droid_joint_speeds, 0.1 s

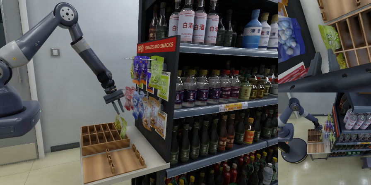R joints -13 52 89 -46 29 -36, 582 38 900, 35 -28 -90, -93 -1 -36, 18. Torso joints 583. Camera 370 -758 1203, 37 90 -22, 93 -37 3

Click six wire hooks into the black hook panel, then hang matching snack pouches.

[0.06, 0.23, -0.24, 0.30, 0.08, -0.37, 0.84, 0.001]
